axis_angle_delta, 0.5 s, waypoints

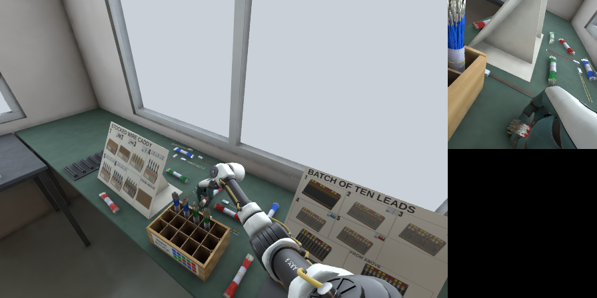R 574 -381 797, -5 25 -97, 98 19 0, 11, tips 15 29 124, 15 66 125, 7 44 71, -10 40 63, -21 39 57. Base. Head -40 32. Camera 80 -63 1466, 63 -55 -55, -64 -76 2

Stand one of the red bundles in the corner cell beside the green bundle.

position: 0.1 0.0 3.9; rotation: -1.00 -0.03 0.03 1.3; gripper: 0.0; thumb: 0.0 0.4 -0.1; index: 0.0 -0.4 -0.1; middle: 0.0 0.0 -0.1; ring: 0.0 0.1 -0.1; little: 0.0 0.0 -0.1
base: 0.0 0.0 0.0
head: 0.1 0.0
